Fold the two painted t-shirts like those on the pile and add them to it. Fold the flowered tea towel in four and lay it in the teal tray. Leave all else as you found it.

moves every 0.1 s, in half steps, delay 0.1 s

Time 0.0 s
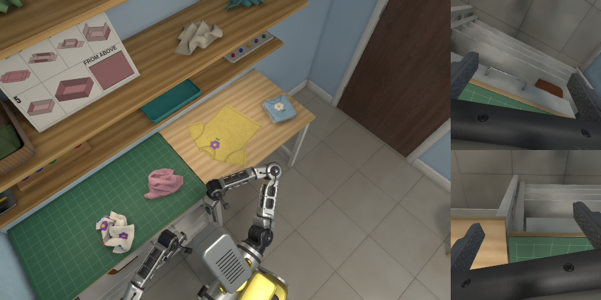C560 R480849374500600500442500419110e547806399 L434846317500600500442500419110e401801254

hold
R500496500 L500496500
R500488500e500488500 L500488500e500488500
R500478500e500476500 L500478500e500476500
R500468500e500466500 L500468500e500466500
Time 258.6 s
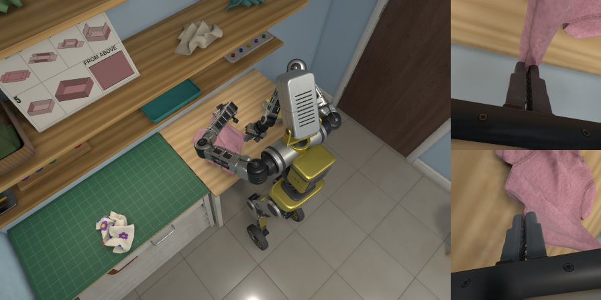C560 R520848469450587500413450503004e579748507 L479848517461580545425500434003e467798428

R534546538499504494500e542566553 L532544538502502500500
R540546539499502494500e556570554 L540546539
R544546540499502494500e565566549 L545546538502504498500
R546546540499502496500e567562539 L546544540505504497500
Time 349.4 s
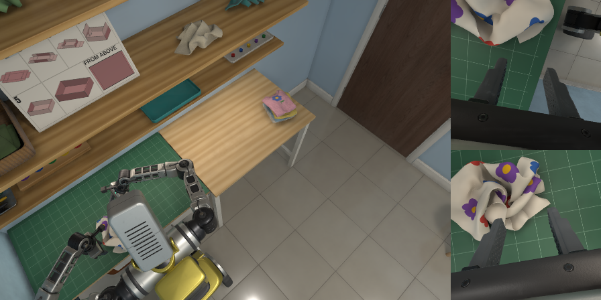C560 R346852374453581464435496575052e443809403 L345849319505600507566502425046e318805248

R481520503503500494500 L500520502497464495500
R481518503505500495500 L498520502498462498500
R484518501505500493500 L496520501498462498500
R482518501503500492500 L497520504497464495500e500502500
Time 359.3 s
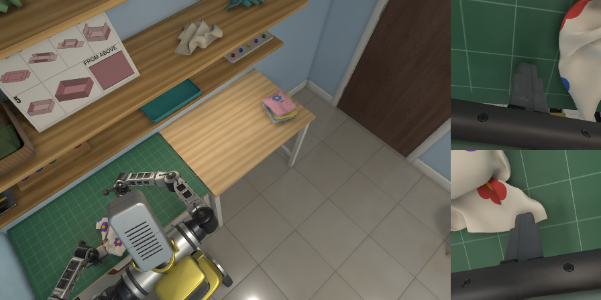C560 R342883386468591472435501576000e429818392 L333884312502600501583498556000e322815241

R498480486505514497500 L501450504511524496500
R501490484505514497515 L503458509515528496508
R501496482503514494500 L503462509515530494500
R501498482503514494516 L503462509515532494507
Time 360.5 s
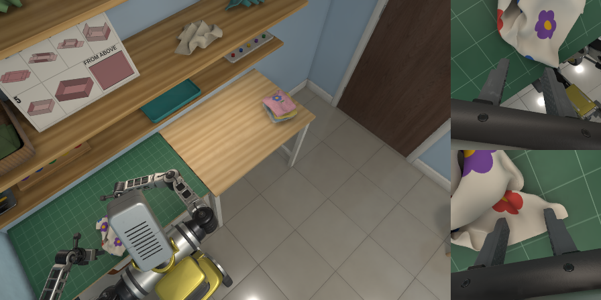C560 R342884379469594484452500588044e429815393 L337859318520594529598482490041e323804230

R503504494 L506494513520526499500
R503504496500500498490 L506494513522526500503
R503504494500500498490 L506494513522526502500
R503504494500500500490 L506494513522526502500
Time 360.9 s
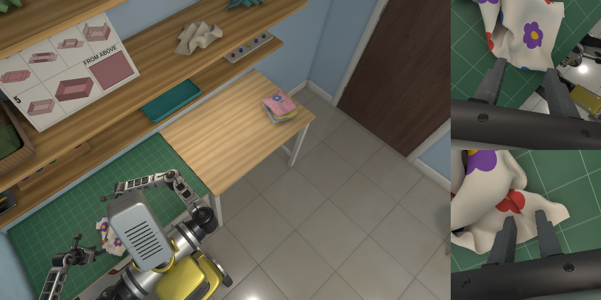C560 R342884378470594484452500588024e429815393 L338857321527588539594485468047e324804228

R503504494500500500490 L506492513520526499500
R505504497500500500493 L506492513520526499505
R505504495498500498493 L506492513522526502500
R505504493 L506494513522526502503
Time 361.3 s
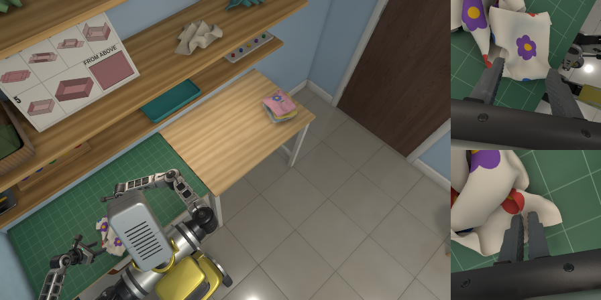C560 R343884378469594484452499588007e430815394 L339855324535581546585492449052e325804227

L506492513522526500500
R503504492 L508492511520524499500
L505496507512514500500e498494502
hold
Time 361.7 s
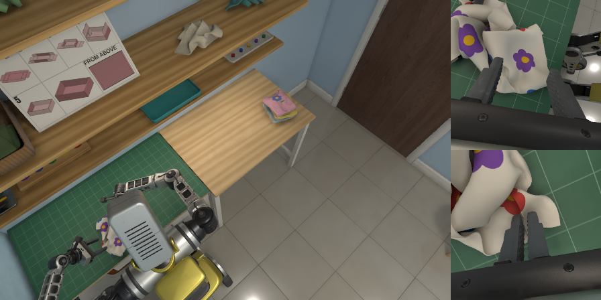C560 R343884377470594484452500588007e430815394 L341854326543574551576501435055e325805227

hold
L500500500500500500500
R503502496 L500498500
R503494496e500488500 L500490500e500492500
R502478498e500472500 L500474500e500476500
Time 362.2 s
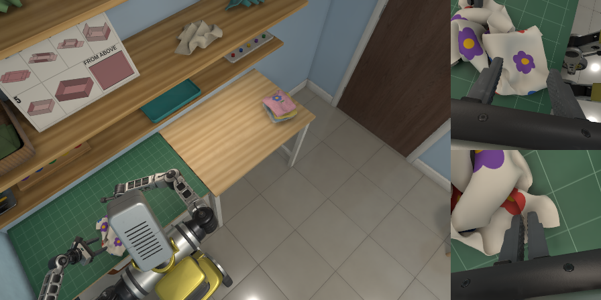C560 R343883377470594484452500588006e430815394 L341854326544573552574502433055e325804227

R500460500500500500495e500460500 L500460500e500462500
R498452500e502456502 L500454500e500456500
R500454500e502460502 L500458500e500460500
R500466500e500464500 L500466500e500464500
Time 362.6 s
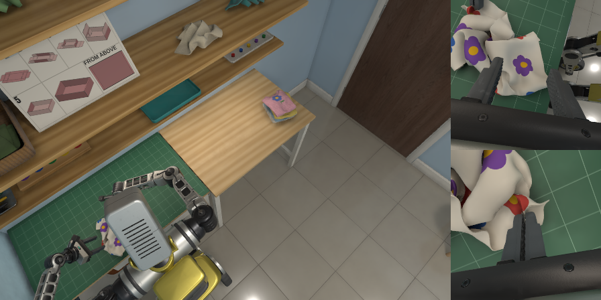C560 R344876376470594484452500588002e430808394 L341846326544573552574502433055e325797227

R500482500e498476498 L500482498e500476500
L500496500
R500502500
hold
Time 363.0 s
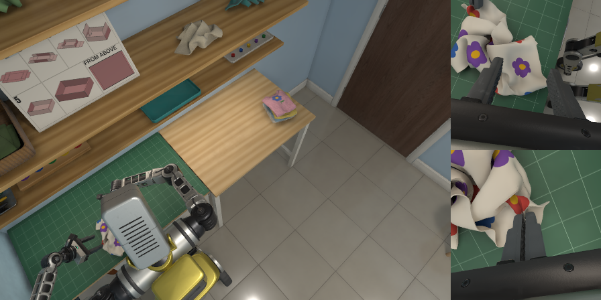C560 R344871376470594484452500588002e430803394 L341841326544573551574502433055e325792227

hold
R508474499502498502500 L498492500502502498500
R519450497503496505500 L496484499505504497503
R523440498506494503500 L496482499505504497500
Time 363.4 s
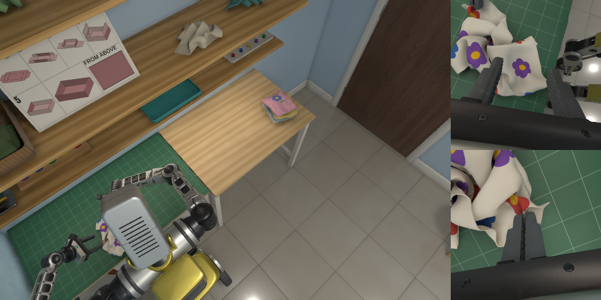C560 R344870376470594484452499588002e431802395 L341841326545573552574502433055e325792227

R523442496506494503500 L496482499505504497503
R523442496506494503500 L496482501505504495500
R523442498504496503500 L496482501505504495500
R523442498504496503500 L496484499505504497500
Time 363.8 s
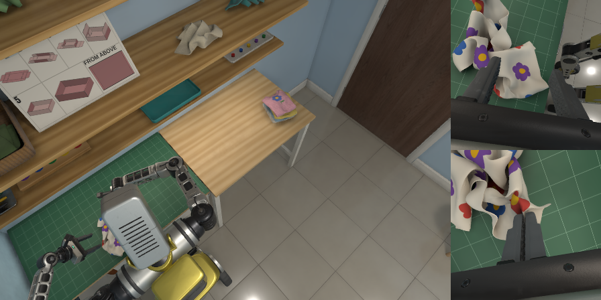C560 R349857375467594487448494585002e436795401 L340837326549570553572502431060e325791226

R523442498506494503500 L496484499505504497500
R527438498507494505500 L497482504505504495500
R530434503507494505500 L501482506505504495504
R532432505507494505500 L503484507505502495500
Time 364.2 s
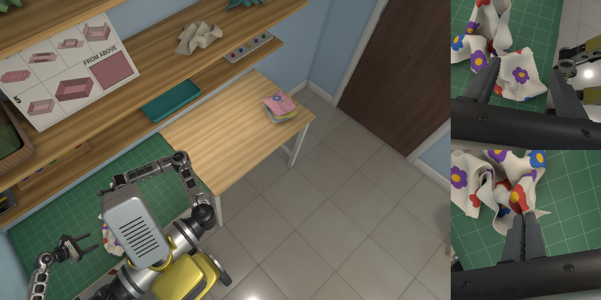C560 R355844375465593490446489583002e442788405 L339833326553566554570503428060e325791227

R532432505508494503500 L503484507503502492500
R532432505507494505500 L501484506503504492500
R532432503507494505500 L501482508505504495500
R532432503507494505500 L503482509505502495500
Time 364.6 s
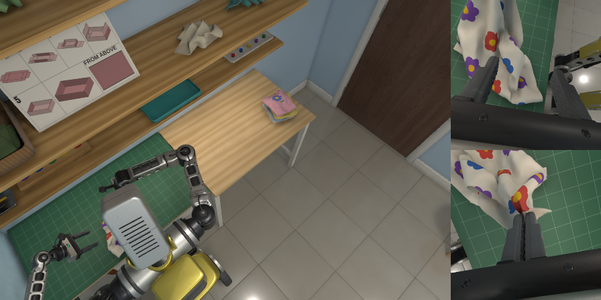C560 R361829376461592493443482580002e449781408 L339829328557562554568501427064e324792228

R530432503507494505500 L503482507503504492503
R530432505507494505500 L501484504503504492500
R532432505508494503500 L501484506505502495500
R532432503507494505500e532462501 L503484507505502495500
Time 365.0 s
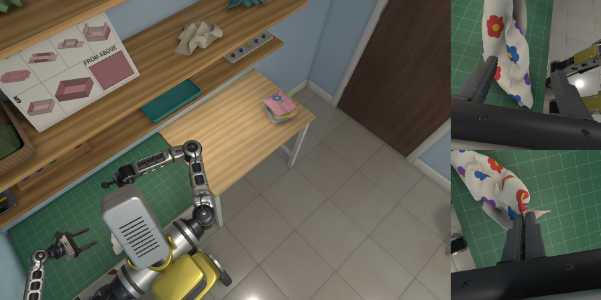C560 R368815377458591496440475577002e456774409 L340826329561558555567500425067e324793229

R532432505509494506500 L503482507505504493500
R529434507509494506500 L506484511505502493500
R527436506507494507500 L512488516503500494504
R527436508507494507500 L516488517505500495500
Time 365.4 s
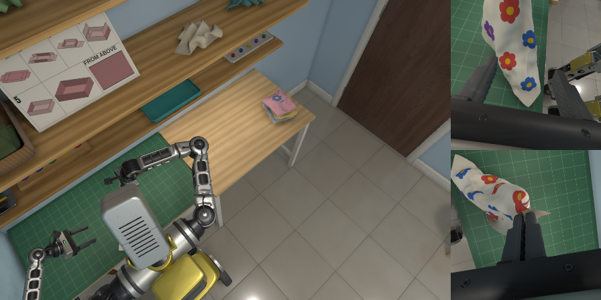C560 R375799378454589501438467571002e463767409 L341822331565552556565500424067e323793231

R529436511507496507500 L514486516505500495500
R527436508507496507500 L514486516505500495500
R527436508507496509500 L514486516505500495503
R529436509507496507500 L514488516505500493500
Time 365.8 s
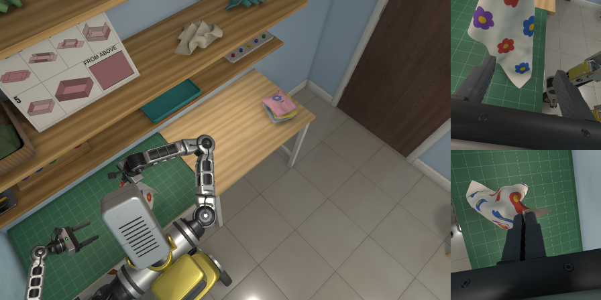C560 R381785380449586503438460567002e470762409 L344819335567548557565500424071e323794233

R527436508507496507500 L514488516505500493500
R527436508507496507500 L512486516505500495500
R527436508507494507500 L514486516505500495503
R527434508507494509500e526480492 L514486516505500495500
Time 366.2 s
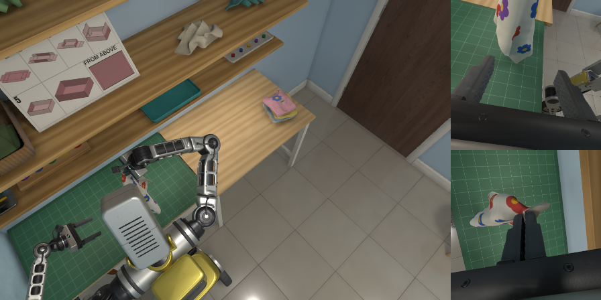C560 R387771382444582506438453563002e476759408 L347816338569542559565500424074e322796235

R527440508507496509500 L512488514505500495500
R517464505 L509492510
R504488503
hold
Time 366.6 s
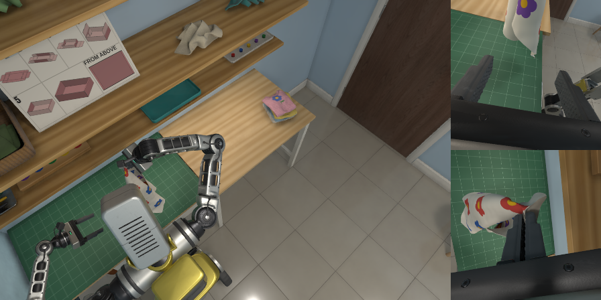C560 R393759383439579508439447559002e480755406 L349814341570538560565500424077e322797237

hold
hold
hold
R500500500
